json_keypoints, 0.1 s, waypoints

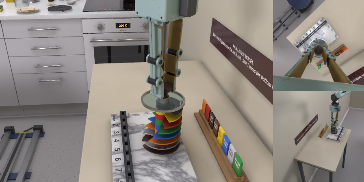R 865 -188 1076, 0 0 -100, 70 71 0, 35. Base. Camera 779 -788 1377, 3 88 -47, 100 -4 0
{"arm": {"points": [865.0, -187.8, 1196.2, 845.9, -207.8, 1076.2, 884.4, -168.5, 1076.1]}, "base": [0.0, 0.0, 0.000]}

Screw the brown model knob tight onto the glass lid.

{"arm": {"points": [864.9, -187.8, 1196.2, 845.7, -201.2, 1076.3, 884.2, -175.2, 1076.2]}, "base": [-0.1, -0.3, 0.000]}
